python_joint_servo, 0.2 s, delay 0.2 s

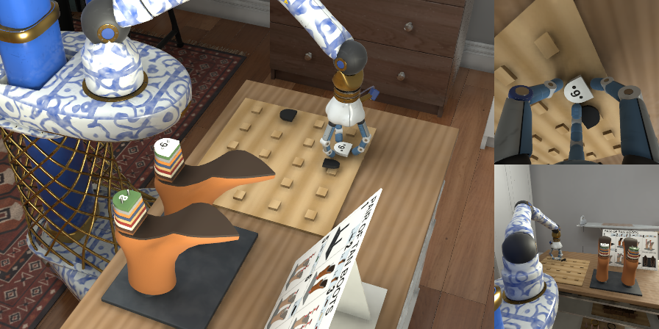R joints -34 63 -45 78 49 58 42, 634 75 28, 0 0 -100, 46 -89 0, 49, tips 0 -32 146, 28 16 147, -28 16 146. Torso joints 444. Base. Camera 882 -1193 1100, -27 70 -66, 94 35 -2
arm.servo_j([-0.588, 1.099, -0.793, 1.358, 0.847, 1.009, 0.727])
arm.gripper.move(0.049)
arm.move_thumb(0.000, -0.032, 0.146)
arm.move_index(0.028, 0.016, 0.147)
arm.move_middle(-0.028, 0.016, 0.146)
torso.move(0.444)
base.move(0.000, 0.000, 0.000)

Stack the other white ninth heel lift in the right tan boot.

arm.servo_j([-0.587, 1.101, -0.791, 1.359, 0.849, 1.006, 0.726])
arm.gripper.move(0.039)
arm.move_thumb(0.000, -0.027, 0.146)
arm.move_index(0.024, 0.014, 0.147)
arm.move_middle(-0.024, 0.014, 0.146)
